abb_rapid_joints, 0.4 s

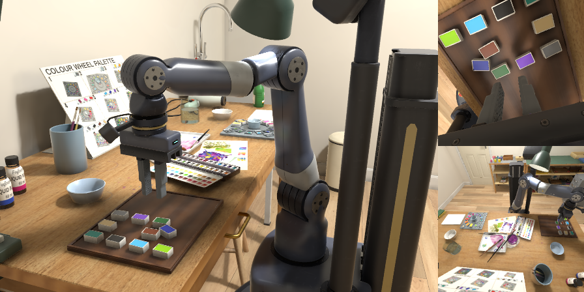R joints -57 22 61 0 98 -26, 304 368 82, 0 -2 -100, 99 -12 0, 24. Torso joints 128. Base. Camera -57 970 402, 33 -89 -32, -94 -35 -1
MoveAbsJ [-56.6,21.6,61.0,-0.4,98.1,-26.3], vmax, fine, tool0;
g_MoveTo 24.0;
Set_torso [128.0];
Set_base [0.0,0.0,0.0];

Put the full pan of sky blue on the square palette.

MoveAbsJ [-63.3,31.3,49.6,0.1,99.4,-25.4], vmax, fine, tool0;
Set_base [0.0,0.1,0.0];
